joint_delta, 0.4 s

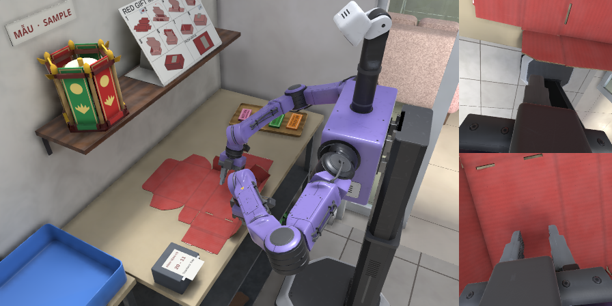R joints 66 16 96 88 -87 -82 4, 482 78 859, 7 32 -94, 100 -2 7, 40. L joints 109 89 52 140 -75 -85 75, 323 266 899, 0 -14 -99, -2 -99 14, 0. Torso joints 776. Base. Camera -45 1104 1947, 35 -69 -63, -91 -42 -3

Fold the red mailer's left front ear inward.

R490494492485488516484460 L480503480499441548490500 B500500500
